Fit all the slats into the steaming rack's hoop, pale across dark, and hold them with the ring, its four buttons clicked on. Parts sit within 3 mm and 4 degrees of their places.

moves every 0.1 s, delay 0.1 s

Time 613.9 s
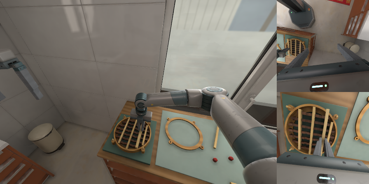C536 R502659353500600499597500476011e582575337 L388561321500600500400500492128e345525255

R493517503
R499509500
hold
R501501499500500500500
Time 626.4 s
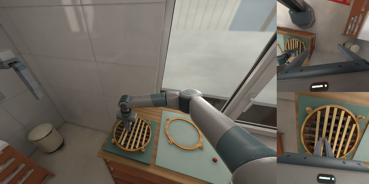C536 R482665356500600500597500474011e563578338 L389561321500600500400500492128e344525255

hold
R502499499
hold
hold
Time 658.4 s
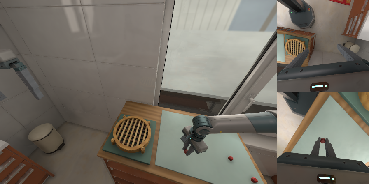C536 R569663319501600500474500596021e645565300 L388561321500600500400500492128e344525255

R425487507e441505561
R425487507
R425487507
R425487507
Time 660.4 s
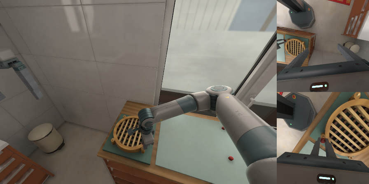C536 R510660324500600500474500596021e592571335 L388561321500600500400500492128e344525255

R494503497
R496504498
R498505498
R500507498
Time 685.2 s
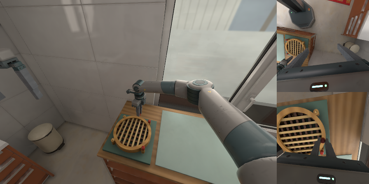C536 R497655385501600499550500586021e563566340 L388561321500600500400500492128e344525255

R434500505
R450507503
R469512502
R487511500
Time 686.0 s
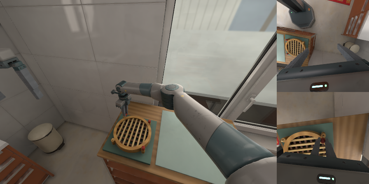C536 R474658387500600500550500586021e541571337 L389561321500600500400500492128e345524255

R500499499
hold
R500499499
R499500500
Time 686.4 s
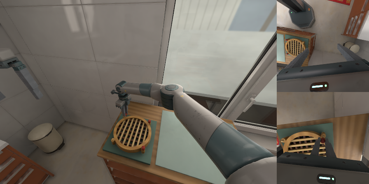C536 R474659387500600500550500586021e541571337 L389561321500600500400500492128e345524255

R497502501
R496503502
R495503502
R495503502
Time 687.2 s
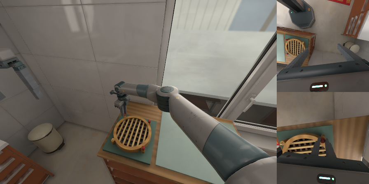C536 R471661388500600500550500586021e535573335 L389561321500600500400500492128e345524255

R501506499
R501507499
R502509499
R502511499
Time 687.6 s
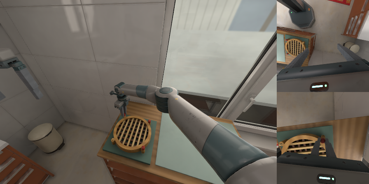C536 R471663389500600501550499587021e534574335 L389561321500600500400500492128e345525256

R502511498
R501510498
R501499498
hold
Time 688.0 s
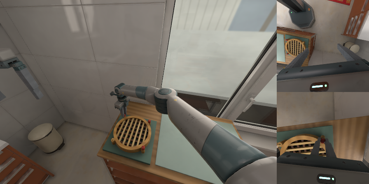C536 R471664389500600500550500586021e533575335 L389561321500600500400500492128e345525256

hold
hold
hold
hold
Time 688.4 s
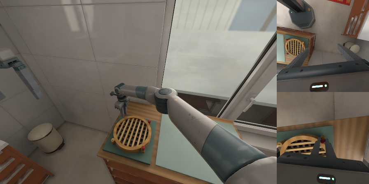C536 R471664389500600500550500586021e534575334 L389561321500600500400500492128e345524255

R501503498
R501508498
hold
R501509498
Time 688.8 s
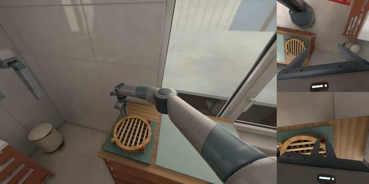C536 R471664389500600501550499586021e534575335 L389561321500600500400500492128e345525256

hold
hold
hold
hold
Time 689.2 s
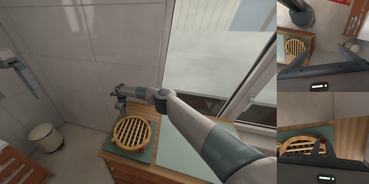C536 R471665389500600500550500586021e533576335 L389561321500600500400500492128e345525256

R501502498
R501498498500500500510
hold
R501497498
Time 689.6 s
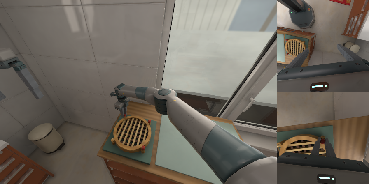C536 R471665389500600500550500586021e534575334 L389561321500600500400500492128e345524255

hold
hold
hold
hold
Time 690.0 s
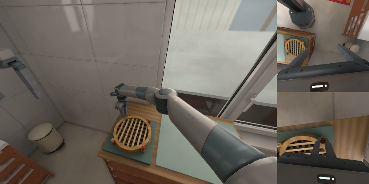C536 R471664389500600500550500586031e534575335 L389561321500600500400500492128e345524255

R502499498
R502499498
R502494498
R502488498
R501484499
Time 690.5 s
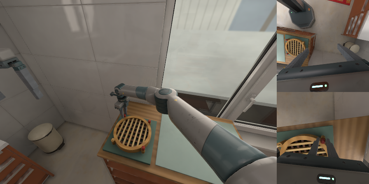C536 R471664388500600500550500586031e535574335 L389561321500600500400500492128e345524255

R501483499
R501487499
hold
hold
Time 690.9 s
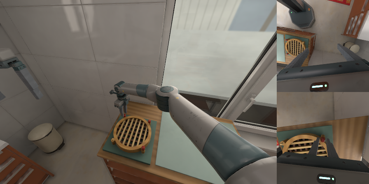C536 R471659389500600500550500586031e536572336 L389561321500600500400500492128e345524255

R501498498500500500469
hold
hold
hold
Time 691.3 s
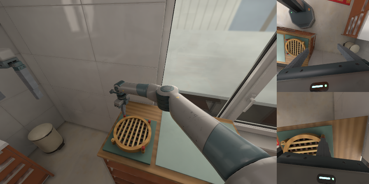C536 R471659388500600500550500586000e536571336 L389561321500600500400500492128e345524255

hold
R502503499
R502506499
R501509499
R501509498
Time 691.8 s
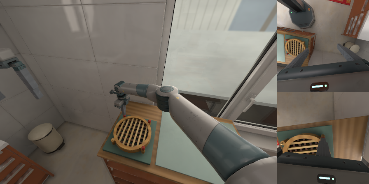C536 R471661389500600500550500586000e535573335 L389561321500600500400500492128e345524255

R501508498
R502508499
hold
hold
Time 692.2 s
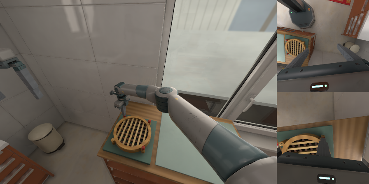C536 R471661389500600501550499586000e534573336 L389561321500600500400500492128e345525256

hold
R502500499
R502493499500500501531
R502492499
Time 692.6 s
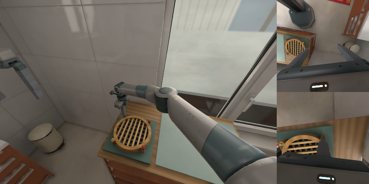C536 R471661389500600500550500586024e535573335 L389561321500600500400500492128e345524255

hold
R501493498500500500500
R501498497
R500507498
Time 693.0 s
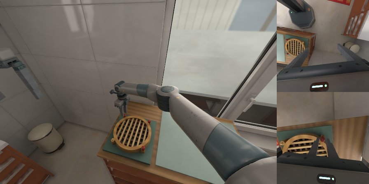C536 R471660389500600500550500586031e536572336 L389561321500600500400500492128e345524255

R501516498
R501516498
R502509499
hold
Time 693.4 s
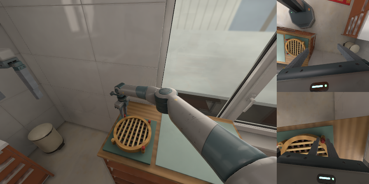C536 R471664389500600500550500586031e534575334 L389561321500600500400500492128e345524255

hold
R502499498500500500469
hold
hold
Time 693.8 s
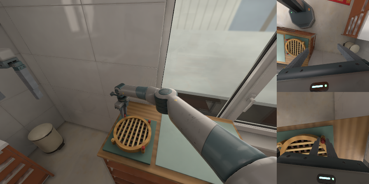C536 R471664389500600500550500586021e534575335 L389561321500600500400500492128e345524255

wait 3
R501498498
R501497498
hold
hold
R501496498
R501495498
hold
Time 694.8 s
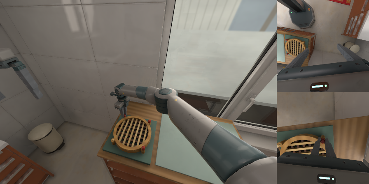C536 R471664388500600500550500587021e535575334 L389561320500600500400500492128e345524255

hold
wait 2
R501499499
R501500499
hold
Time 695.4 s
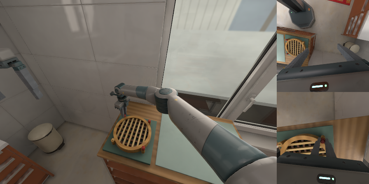C536 R471664388500600500550500586021e534575334 L389561321500600500400500492128e345524255

R501499499500500500510
hold
hold
hold
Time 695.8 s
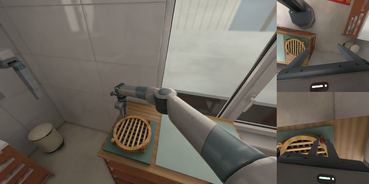C536 R471664389500600499550500586031e534575334 L389561321500600500400500492128e345524255

R502497498
R503486498
R506473496
R520467489
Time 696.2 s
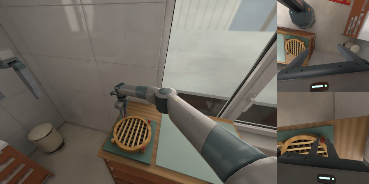C536 R472661388500600499550500587031e536573335 L389561321500600500400500492128e345524255

R536469480
R553480472
R562491467
R566499464
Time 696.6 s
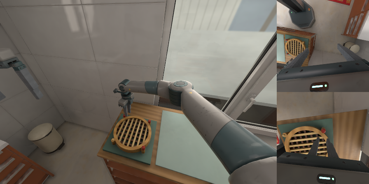C536 R487654380500600500550500586031e557566340 L389561321500600500400500492128e345524255

R567503463
R566504462
R566505462
R567505463500500500500
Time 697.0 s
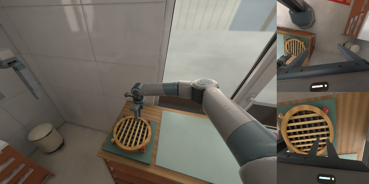C536 R508655369500600500550500587031e582565338 L388561321501600500400500492128e345525255

R568506463e568497481
R568506463e565497478
R567505463499500500500e562498475
R567505463e562498471
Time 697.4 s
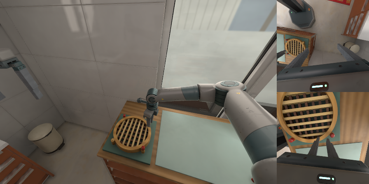C536 R527657359500600501550499587031e604564331 L388561321500600500400500492128e344525255

R566505464e560499468
R566505463e560497464
R566505464
R566505463
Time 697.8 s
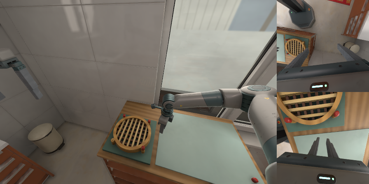C536 R551659347500600501550500587031e624562320 L388561321500600500400500492128e344525255

R566506464
R566506463
R566505464
R566505463e548495442
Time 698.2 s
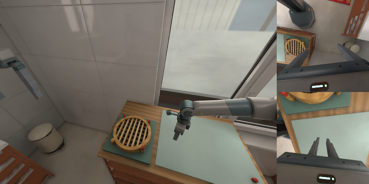C536 R569660337500600500550500587031e642563304 L388561321500600500400500492128e344525255

R566505463e544493440
R566505464
R566505464
R565505464
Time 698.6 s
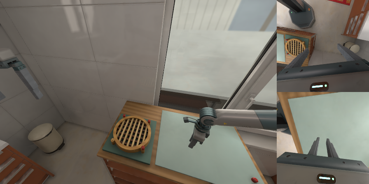C536 R591662326499600500550500587031e656561283 L388561321500600500400500492128e344525255

R566505463
R566505464
R566505464
R566505464
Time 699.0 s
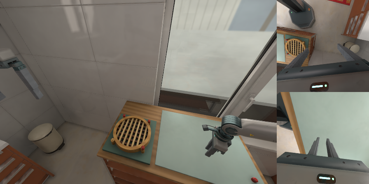C536 R612664315499600500550500587031e665559260 L388561321500600500400500492128e344525256

R565505464
R565505463
R565505463e503494438
R565504463
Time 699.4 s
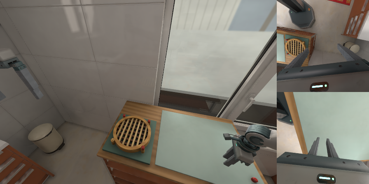C536 R633666304499600500550500587031e669557239 L388561321500600500400500492128e344525256

R565505464
R564507465
R561510466
R547514474e497497478
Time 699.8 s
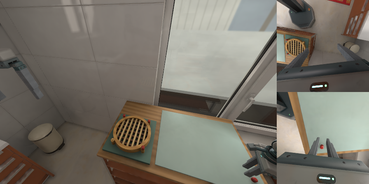C536 R656669292499600500550501587031e668555223 L388561321500600500400500492128e344525256

R530517483e498500492
R514514492e500503500
hold
hold
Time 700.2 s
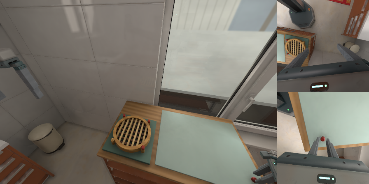C536 R661673289499600500550500587031e668555221 L388561321500600500400500492128e344525256

hold
R500499499
hold
hold
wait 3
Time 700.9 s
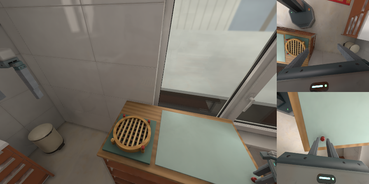C536 R661673289500600500550500587031e668555221 L388560321500600500400500492128e344525256

R499506499
R499512499
R499515499
R500514500
R500509499
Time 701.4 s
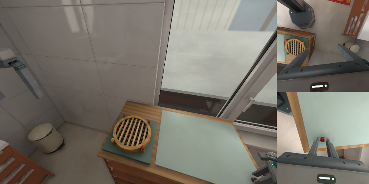C536 R661677290500600500550500587031e668556224 L388560321500600500400500492128e344525256

hold
hold
hold
R499499499500500499469
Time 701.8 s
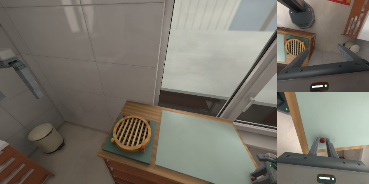C536 R661679289500600500550500586031e668556225 L388560321500600500400500492128e344525256

hold
hold
hold
hold
hold
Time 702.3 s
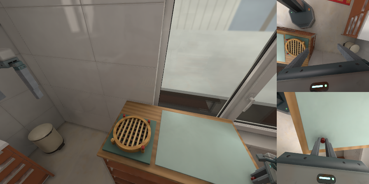C536 R661679289500600500550500587021e668556225 L388560321500600500400500492128e344525256

R499487499
R495476500
R476472505
R454476510e500500502
R437483514e502503516
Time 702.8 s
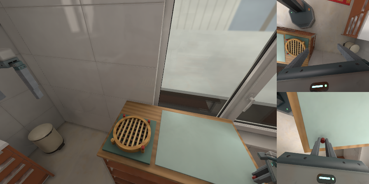C536 R658673290500600500550500586021e668555223 L388560321500600500400500492128e344525256

R429488517e502507529
R427491517500500501500
R426491517
R426491517
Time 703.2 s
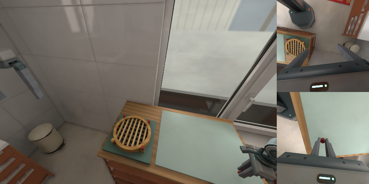C536 R633669296501600500550500586021e669557233 L388561321500600500400500492128e344525256

R426491516
R426492516
R426492516
R426492517
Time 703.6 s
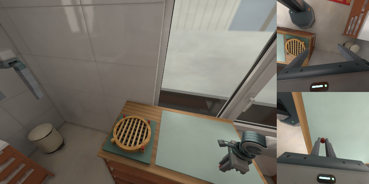C536 R612667301501600500550500586021e667560254 L388561321500600500400500492128e344525256

R426491517e476508582
R426492517
R426491517
R427491516
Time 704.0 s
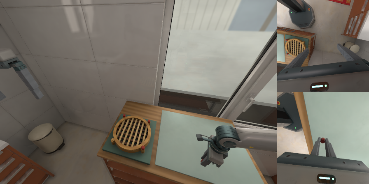C536 R588664307501600500550500586021e658563280 L388561321500600500400500492128e344525256

R426491516e450509580
R426492516e444508577
R426492517e439507573
R426492516e436508566
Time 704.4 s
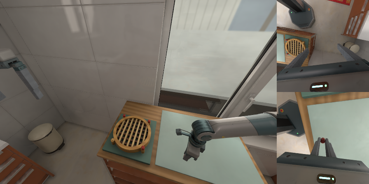C536 R565662312501600500550500586021e641566305 L388561321500600500400500492128e344525256

R427491516e435507559
R427491516e431505554
R427491516e430505548
R426491517e429503543
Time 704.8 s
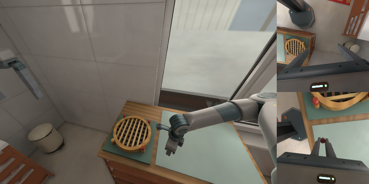C536 R541659317501600500550500586021e619567323 L388561321500600500400500492128e344525255

R427491516e429502537
R427491516e428500532
R427491516
R427491516
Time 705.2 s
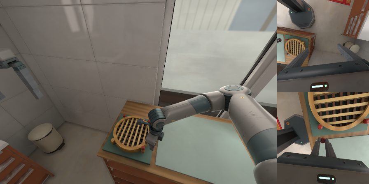C536 R517656323501600500550500586021e595568334 L388561321500600500400500492128e344524255

R427492516
R428492516
R428491517
R428491516e432497506
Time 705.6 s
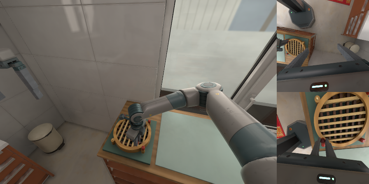C536 R491654329501600500550500586021e573568339 L388561321500600500400500492128e345525255

R428492516
R430498516
R435506515
R453515511
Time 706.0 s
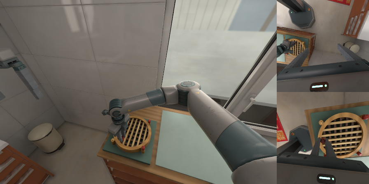C536 R471653333501600499550500587021e551568339 L389561321500600500400500492128e345524255

R472519506
R489516503
hold
hold
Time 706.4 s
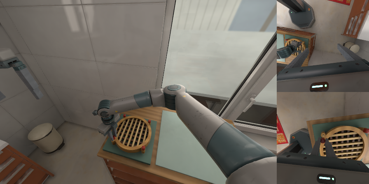C536 R461658336501600500550500587021e544572337 L389561321500600500400500492128e345524255

hold
hold
hold
hold
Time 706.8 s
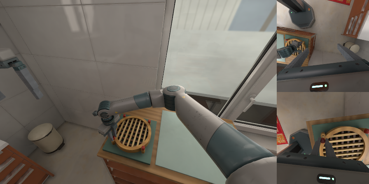C536 R461658336500600500550500587021e544572337 L389561321500600500400500492128e345524255

R502499499
R503499499
hold
hold
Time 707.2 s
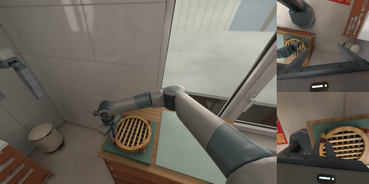C536 R461658336500600500550500587021e544572337 L389561321500600500400500492128e345524255

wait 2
R500500499
R498502500
R496503501
R495504502500500501500
R495504502
